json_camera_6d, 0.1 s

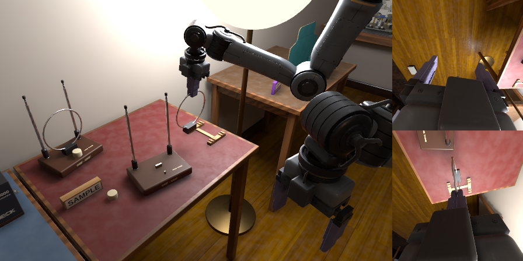R -13 -135 996, -7 77 64, -74 -47 49, 4. L 189 161 505, 0 83 57, -57 -47 68, 94. Base. Camera 698, 0 -83 -56
{"right": {"position": [-0.013, -0.135, 0.996], "rotation": [-0.672, 0.434, -0.600, -0.737, -0.471, 0.485], "gripper": 0.004}, "left": {"position": [0.189, 0.161, 0.505], "rotation": [-0.822, 0.321, -0.470, -0.569, -0.465, 0.678], "gripper": 0.094}, "base": [0.000, 0.000, 0.000]}

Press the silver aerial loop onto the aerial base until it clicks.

{"right": {"position": [0.006, -0.115, 0.960], "rotation": [-0.698, 0.416, -0.583, -0.711, -0.500, 0.495], "gripper": 0.000}, "left": {"position": [0.189, 0.161, 0.505], "rotation": [-0.822, 0.319, -0.471, -0.569, -0.466, 0.678], "gripper": 0.094}, "base": [0.000, 0.000, 0.000]}
